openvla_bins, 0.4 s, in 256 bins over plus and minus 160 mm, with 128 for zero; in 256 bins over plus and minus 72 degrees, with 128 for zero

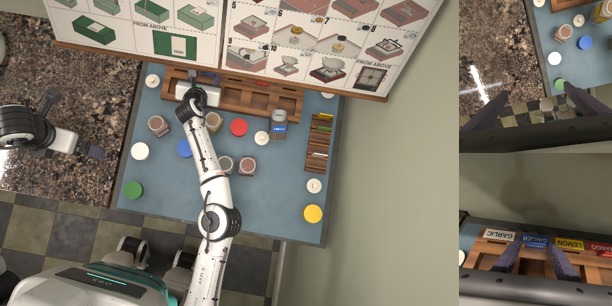R -72 -258 1129, 13 -58 80, 98 19 -2, 61. L -396 -14 889, -1 15 99, 96 26 -3, 128. Base. Camera 1158, 1 -15 -99

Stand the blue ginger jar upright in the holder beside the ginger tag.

126 148 102 127 128 128 135 128 128 128 128 128 128 255 128 128 128
